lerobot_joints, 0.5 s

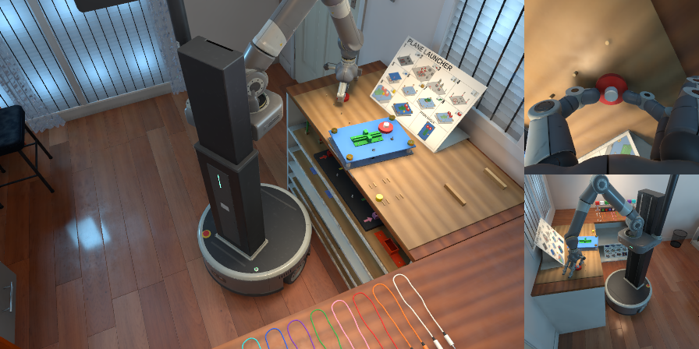R joints 26 38 10 112 -21 36 -34, 537 -148 827, 0 0 -100, 96 29 0, 35, tips 0 -31 158, 30 122 160, 0 28 160, -30 125 157. Torso joints 757. Base. Camera -793 -794 1955, 49 44 -76, 62 -78 -5
{"j1.pos": 25.7, "j2.pos": 38.3, "j3.pos": 10.0, "j4.pos": 112.0, "j5.pos": -21.1, "j6.pos": 35.7, "j7.pos": -33.5, "grip.pos": 23, "thumb_x.pos": 0.0, "thumb_y.pos": -30.6, "thumb_z.pos": 158.1, "index_x.pos": 30.3, "index_y.pos": 121.8, "index_z.pos": 159.6, "middle_x.pos": 0.0, "middle_y.pos": 27.8, "middle_z.pos": 159.9, "ring_x.pos": -30.3, "ring_y.pos": 124.6, "ring_z.pos": 156.7, "t1.pos": 756.7, "forward.pos": 0.0, "left.pos": 0.0, "turn_left.pos": 0.0}

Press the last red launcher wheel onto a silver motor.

{"j1.pos": 25.6, "j2.pos": 38.3, "j3.pos": 10.0, "j4.pos": 112.0, "j5.pos": -21.1, "j6.pos": 35.7, "j7.pos": -33.5, "grip.pos": 14, "thumb_x.pos": 0.0, "thumb_y.pos": -24.5, "thumb_z.pos": 158.1, "index_x.pos": 30.3, "index_y.pos": 125.5, "index_z.pos": 155.9, "middle_x.pos": 0.0, "middle_y.pos": 19.2, "middle_z.pos": 159.9, "ring_x.pos": -30.3, "ring_y.pos": 124.3, "ring_z.pos": 156.8, "t1.pos": 756.8, "forward.pos": -0.3, "left.pos": 0.0, "turn_left.pos": 0.0}
